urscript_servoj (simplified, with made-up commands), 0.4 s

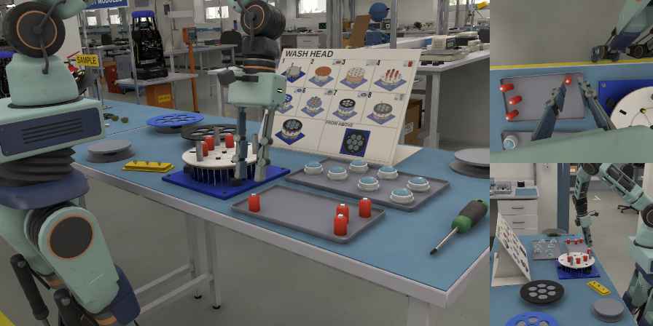R joints 15 49 -48 110 31 44 88, 242 -381 85, -25 -5 -97, -22 97 1, 31. Torso joints 440. Base. Camera -380 -1000 371, 67 68 -30, 70 -71 -6
servoj([0.2678, 0.8514, -0.8454, 1.9227, 0.5459, 0.7721, 1.5401])
rq_move(199)
set_torso([0.440])
set_base([0.000, 0.000, 0.0000])

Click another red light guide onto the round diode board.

servoj([0.3012, 0.9063, -0.8311, 1.8888, 0.5724, 0.7606, 1.5642])
